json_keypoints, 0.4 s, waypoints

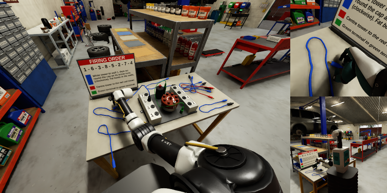R 660 -111 17, -4 26 -96, 99 12 0, 19, tips 17 23 107, 17 70 108, 6 44 74, -10 40 66, -22 39 60. Base. Head -30 42. Camera 77 -43 651, 62 -37 -69, -50 -87 1
{"arm": {"points": [664.9, -142.2, 132.9, 641.3, -113.5, 17.2, 679.6, -108.7, 17.0], "thumb": [16.8, 23.3, 106.6], "index": [17.0, 70.1, 107.6], "middle": [6.4, 43.6, 74.1], "ring": [-9.9, 40.2, 66.0], "little": [-21.6, 39.3, 59.6]}, "base": [0.0, 0.0, 0.000], "head": [-0.523, 0.735]}

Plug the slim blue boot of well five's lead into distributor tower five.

{"arm": {"points": [664.6, -137.8, 115.1, 641.2, -110.0, -0.9, 679.4, -105.1, -1.0], "thumb": [16.8, 23.1, 106.6], "index": [17.0, 70.3, 107.6], "middle": [6.4, 43.6, 73.9], "ring": [-9.9, 40.1, 65.6], "little": [-21.6, 39.3, 59.1]}, "base": [0.1, 0.0, 0.000]}
